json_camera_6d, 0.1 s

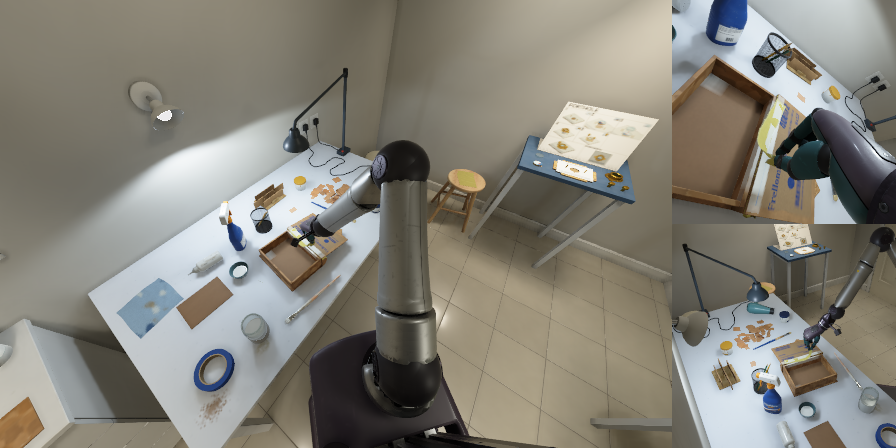R -104 67 918, 5 61 79, -59 -62 51, 0, tips 14 41 125, 16 52 126, 6 45 63, -10 43 56, -22 42 51. Base. Camera 849, 0 -65 -76
{"arm": {"position": [-0.104, 0.067, 0.918], "rotation": [-0.803, 0.493, -0.335, -0.594, -0.618, 0.515], "gripper": 0.000, "thumb": [0.014, 0.041, 0.125], "index": [0.016, 0.052, 0.126], "middle": [0.006, 0.045, 0.063], "ring": [-0.010, 0.043, 0.056], "little": [-0.022, 0.042, 0.051]}, "base": [0.000, 0.000, 0.000]}

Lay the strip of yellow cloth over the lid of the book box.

{"arm": {"position": [-0.099, 0.079, 0.925], "rotation": [-0.761, 0.519, -0.390, -0.648, -0.583, 0.490], "gripper": 0.000, "thumb": [0.016, 0.051, 0.121], "index": [0.018, 0.041, 0.121], "middle": [0.006, 0.045, 0.063], "ring": [-0.010, 0.043, 0.056], "little": [-0.021, 0.042, 0.051]}, "base": [0.000, 0.000, 0.000]}
